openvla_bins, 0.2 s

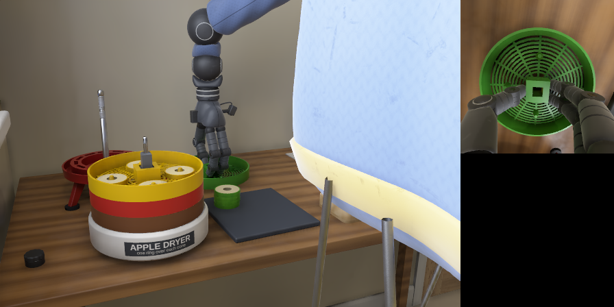R -55 31 1192, 1 96 29, 49 24 -83, 38, tips 0 -30 176, 15 30 178, -15 31 178. Base. Camera 400, 0 -96 -28

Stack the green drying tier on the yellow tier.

128 111 122 128 128 128 39 128 129 128 128 128 128 128 128 128 128 128 128
